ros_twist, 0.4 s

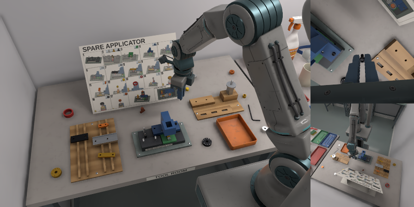R 522 155 936, 0 0 -100, 74 -67 0, 9. Base. Camera -194 429 1677, 68 -16 -72, -25 -97 -2

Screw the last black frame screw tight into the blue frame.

twist: {linear: {x: -0.066, y: 0.122, z: 0.069}, angular: {x: 0.01, y: 0.00, z: 1.66}}
gripper: {position: 0.000}
cmd_vel: {linear: {x: 0.000, y: 0.000}, angular: {z: 0.000}}
